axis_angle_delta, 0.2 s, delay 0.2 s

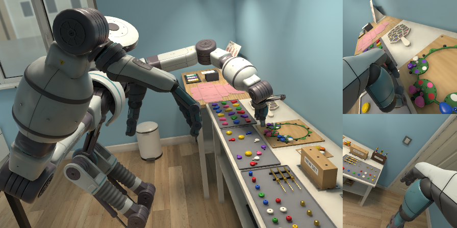R 475 -702 1300, 0 0 -100, 100 0 0, 119, tips 21 -14 152, 30 130 154, 6 130 155. L 797 112 903, 0 1 -100, 3 -100 -1, 14, tips 24 -34 133, 26 -82 136, 8 -55 93. Camera 611 -1231 1546, -19 91 -37, 98 15 -13

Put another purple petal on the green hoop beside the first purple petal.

right position: 0.0 0.0 0.0; thumb: 0.0 0.0 0.0; index: 0.0 0.0 0.0; middle: 0.0 0.0 0.0
left position: -5.7 -8.6 -0.1; rotation: -0.01 0.05 -1.00 8.9; gripper: 1.4; thumb: 0.0 0.0 0.0; index: 0.0 0.0 0.0; middle: 0.0 0.0 0.0
